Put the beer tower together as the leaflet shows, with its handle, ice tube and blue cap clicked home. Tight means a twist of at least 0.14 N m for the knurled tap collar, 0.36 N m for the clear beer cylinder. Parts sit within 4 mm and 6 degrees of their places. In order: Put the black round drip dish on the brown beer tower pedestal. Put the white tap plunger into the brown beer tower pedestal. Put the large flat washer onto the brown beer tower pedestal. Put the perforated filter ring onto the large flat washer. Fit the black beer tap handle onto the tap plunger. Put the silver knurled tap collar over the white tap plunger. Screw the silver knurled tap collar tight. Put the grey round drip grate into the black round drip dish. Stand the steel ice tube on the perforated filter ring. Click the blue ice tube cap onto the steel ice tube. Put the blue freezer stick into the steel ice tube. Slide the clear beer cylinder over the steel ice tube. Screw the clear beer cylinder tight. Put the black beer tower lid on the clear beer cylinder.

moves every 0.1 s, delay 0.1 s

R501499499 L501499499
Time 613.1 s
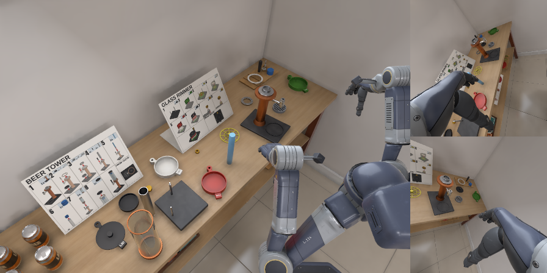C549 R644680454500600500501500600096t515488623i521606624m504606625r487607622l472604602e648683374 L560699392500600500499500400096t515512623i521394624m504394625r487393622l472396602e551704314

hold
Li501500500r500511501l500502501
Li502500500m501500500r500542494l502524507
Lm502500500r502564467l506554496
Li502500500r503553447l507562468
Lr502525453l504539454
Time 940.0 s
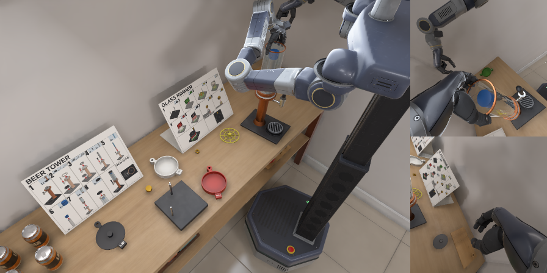C549 R605680607500600500401500517020t515529624i524565625m506565625r490540566l479539559e691643559 L578671535500600500421500439085t514501624i521401625m503403625r488409621l472410609e532648452

L501499496500540499500t500495501i500505501m501503500l500499500
L501499496500521499500t501500500i501500500m501500500l500499500
L500499495t501501500i500498500m500498500r500498500
L500499495500499500500t501502500i500497500m500497500r500496500l500498499
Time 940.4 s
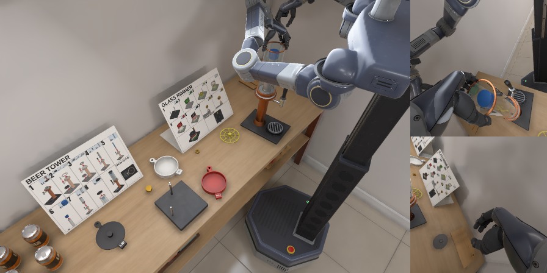C549 R605680607500600500401500517020t515529624i524565625m506565625r490540566l479539559e691643559 L579671535500600500402500481087t514503624i521400625m503402625r488409621l472409609e539644461

L500499496500484500500t501503500i500496500m500496500r500495500l500496499e491502489
L500499497500464500500t501508499i500494499m500492500r500486500l500491496
L500500498500452500500t500509498i500493497m500491499r500486499l499485492
L501500498500450500500t500507498m501494499l500488494
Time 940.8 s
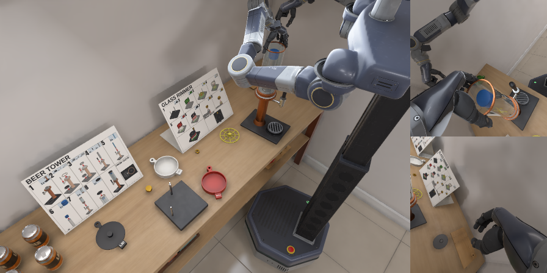C549 R605680607500600500401500517020t515529624i524565625m506565625r490540566l479539559e691643559 L578670534500600500415500447096t515509624i522392624m503395625r487398622l472404607e535646456

L501500499500451499500t500504499i499496498l499492496
L501500499500451499500i499497498e499506495
L500500499500450500500i499497497
L500499499500449500500
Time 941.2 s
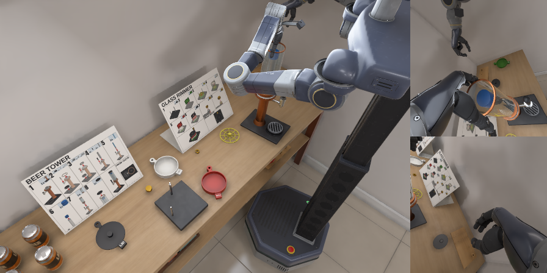C549 R605680607500600500401500517020t515529624i524565625m506565625r490540566l479539559e691643559 L579671534500600500474500403096t515515622i521391623m504391624r487391620l471394601e531649448

L501499499500449500500i500500499
L502499498500449500500i500502501e518484530
L501499498500457500500t500491502i500506503m500508501r500507501l501507504
L500498499500475501500t500487502i500510504m500512501r500511501l501510505e512490517
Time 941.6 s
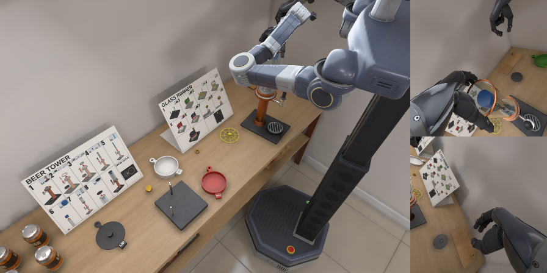C549 R605680607500600500401500517020t515529624i524565625m506565625r490540566l479539559e691643559 L579670534501600501547500412096t515514622i521391622m504391624r488391620l471394601e536645457

Li500509503l501509505
L500499498500501500500t500496501i500507502r500506500l500507503
L499500498500513500500t500510498i500507501m500505501r500506500l500500501
L499500498499532500500i500501500m500505500r500506500l500502501
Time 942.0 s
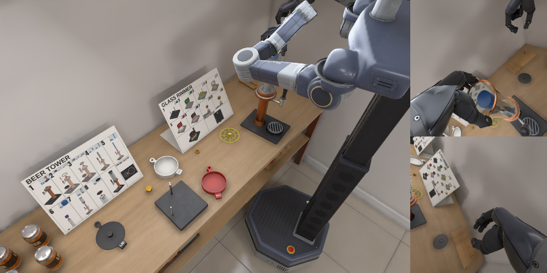C549 R605680607500600500401500517020t515529624i524565625m506565625r490540566l479539559e691643559 L579670534500600501556500417089t515505624i521400625m504403625r488403621l472405607e538643461

L501500498499546500500m500505500l500502501e480509472
L502500497500550500500t500488503i500502501m500500499l500502501
L502500497501550500500t501481504i500505501m500501500
L503499497501550499500t501478503i500508501m500503500
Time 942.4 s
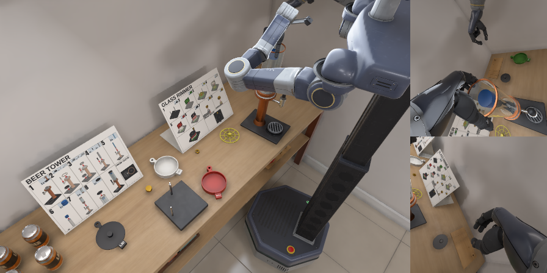C549 R604680607500600500401500517020t515529624i524565625m506565625r490540566l479539559e691643559 L578671534500600499493499400091t515508624i520400625m504404625r488408621l472406608e532646451

L503499497500550499500i500509502
L503500497500550499500t501489501i501510502m501505500
L503499496500551499500t501491501m501506500e511494519
L503499496500552500500i501511502e517488528
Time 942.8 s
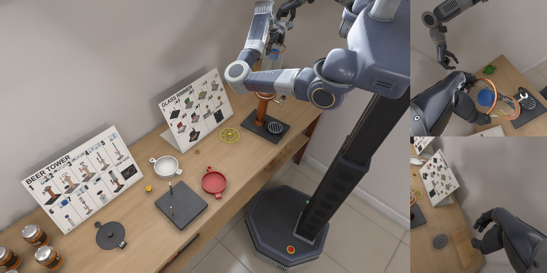C549 R605680607500600500401500517020t515529624i524565625m506565625r490540566l479539559e691643559 L578671535500600500427500431085t514501625i520399625m503403625r488408621l472406608e532649451

L503499495500545500500t502495501i500507501m501504500e519486529
L502499494500527499500t501499500i500501500m500501500
L501498494500510500500t501500500i500497500m500498500r500499500l500499500
L501498494500501500500t501501500i500498500m500497500r500497500l500498499
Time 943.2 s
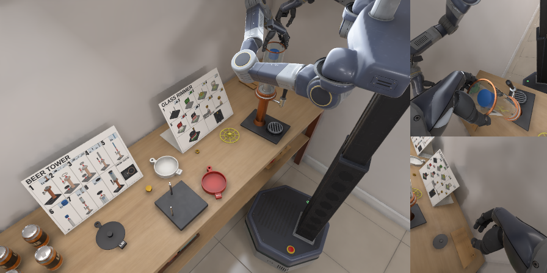C549 R605681608500600500401500517020t515529624i524565625m506565625r490540566l479539559e691643559 L579671535501600501403501477086t512503624i520400625m503403625r488408621l472406608e538645460

L501499494499491500500t501503501i500499501m500496500r500495500l500496498
L500500496499475500500t502506500i500495499m500493500r500491500l500492496
L500500499500463501500t502510498i501491497m501489499r500488499l499487493
L500500499500458500500i501493496m501492499e485505478
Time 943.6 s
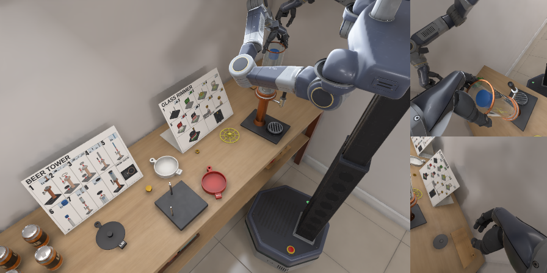C549 R605680607500600500401500517020t515529624i524565625m506565625r490540566l479539559e691643559 L579671534500600500411500453096t514508624i520393624m503397625r488401622l473403606e536647457

L501500499500458499500i501494496m501497499r500493499
L501499498500458500500i500501500
L501499498500458500500i500502501r500498500
L501499498500458500500
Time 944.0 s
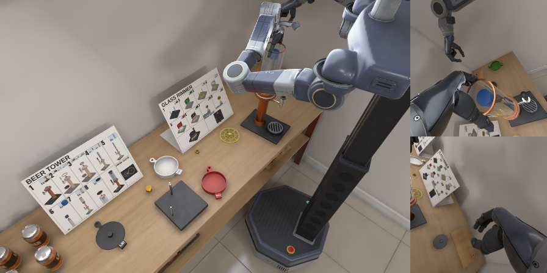C549 R604680607500600500401500517020t515529624i524565625m506565625r490540566l479539559e691643559 L578671534500600500457500410096t515514622i521391623m504392624r487392620l472396602e530648448

L501499498500463500500t500492502i500502501m500506501r500505501l500506503e501491506
L501499499501478500500t500487502m500512501r500512501l500510505
L500499499500492500500l500510505
L500500498500500500500t500494500m500512500r500512500
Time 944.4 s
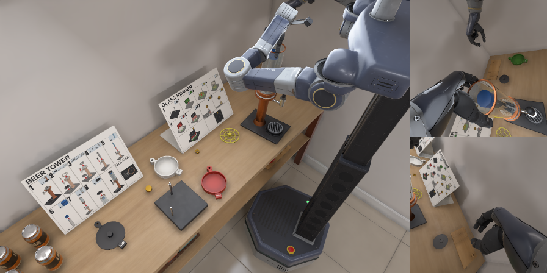C549 R605680607500600500401500517020t515529624i524565625m506565625r490540566l479539559e691643559 L579671534500600500499500400093t515505624i521394624m504400625r487399621l473405607e530645450

L501499498500504500500t500501500m500505500r500505500
L501499498500507500500t500496501i500502501m500500501r500500501l500496498
L501499498500507500500t499491501i500504501m501501500r500497500
Lt499484501i500507502m501502500
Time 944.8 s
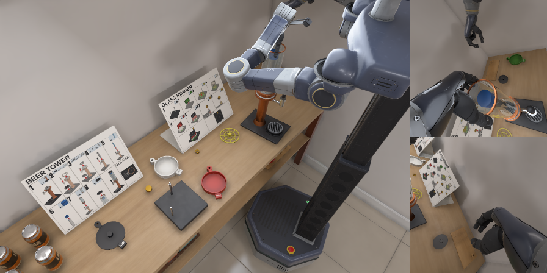C549 R604680607500600500401500517020t515529624i524565625m506565625r490540566l479539559e691643559 L579671534500600500493500400090t516504624i521395624m503403625r487405622l473407608e530645449

Lt499485501m501504500
Lt500485501i500506502m501507500r500501500l499498499
Lt500487501m501508500
L501500499500502500500t500479500i499511503m501510500
